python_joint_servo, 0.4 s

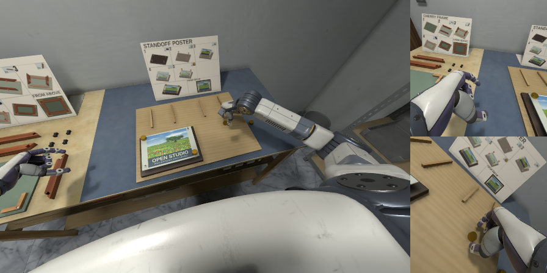R joints 33 51 -44 111 37 -68 39, 546 -244 44, 0 0 -100, 99 14 0, 28, tips 15 17 124, 15 77 126, 6 44 74, -10 41 66, -22 40 59. L joints 29 111 -63 126 9 -5 136, 428 401 150, 28 -58 -77, -90 -44 0, 38, tips 11 -9 124, 21 -88 125, 5 -36 72, -9 -34 63, -20 -35 59. Torso joints 705. Base. Head -15 56. Camera 119 -18 584, 54 -14 -83, -26 -97 0
right.servo_j([0.574, 0.893, -0.761, 1.943, 0.639, -1.189, 0.677])
right.gripper.move(0.028)
right.move_thumb(0.015, 0.017, 0.124)
right.move_index(0.015, 0.077, 0.126)
right.move_middle(0.006, 0.044, 0.074)
right.move_ring(-0.010, 0.041, 0.066)
right.move_little(-0.022, 0.040, 0.059)
left.servo_j([0.502, 1.938, -1.099, 2.190, 0.160, -0.088, 2.375])
left.gripper.move(0.038)
left.move_thumb(0.011, -0.009, 0.124)
left.move_index(0.021, -0.088, 0.125)
left.move_middle(0.005, -0.036, 0.072)
left.move_ring(-0.009, -0.034, 0.063)
left.move_little(-0.020, -0.035, 0.059)
torso.move(0.705)
base.move(0.000, 0.000, 0.000)
head.move(-0.262, 0.979)

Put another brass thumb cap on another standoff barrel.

right.servo_j([0.564, 0.892, -0.763, 1.933, 0.630, -1.173, 0.675])
right.gripper.move(0.021)
right.move_thumb(0.015, 0.022, 0.124)
right.move_index(0.015, 0.071, 0.126)
right.move_little(-0.021, 0.040, 0.058)
left.gripper.move(0.037)
left.move_index(0.022, -0.087, 0.125)
left.move_ring(-0.009, -0.034, 0.064)
